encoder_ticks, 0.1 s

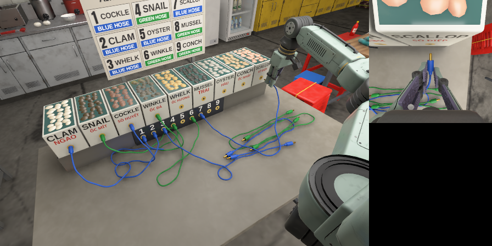R joints 75 98 -81 63 95 -91 -10, 742 -435 130, 20 0 -98, -1 -100 0, 14. Torso joints 620. Base. Camera 213 266 608, 68 -31 -67, -47 -88 -6
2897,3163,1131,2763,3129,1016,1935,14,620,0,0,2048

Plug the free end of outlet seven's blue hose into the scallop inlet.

2899,3163,1131,2768,3128,1019,1937,0,620,0,0,2048
